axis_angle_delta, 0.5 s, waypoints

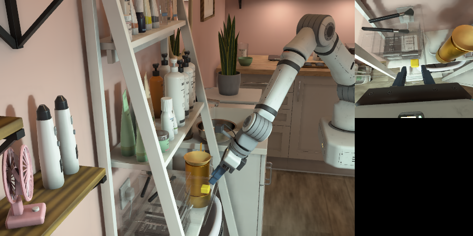R 536 464 221, 57 -2 -82, -2 -100 0, 39. Camera 365 1545 813, 24 -91 -33, -97 -25 -2

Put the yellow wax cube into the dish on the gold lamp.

position: 2.8 0.0 -4.2; rotation: -0.14 0.15 -0.98 0.5
